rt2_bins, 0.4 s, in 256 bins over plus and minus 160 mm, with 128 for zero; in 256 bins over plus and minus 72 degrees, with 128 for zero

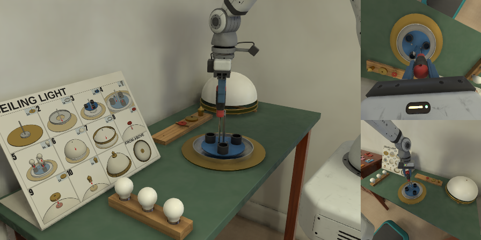R 522 -66 194, 0 1 -100, -52 86 0, 31. Base. Camera -10 744 497, 61 -70 -37, -76 -65 -1

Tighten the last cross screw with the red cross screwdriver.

0 128 128 128 127 128 208 205 128 128 128
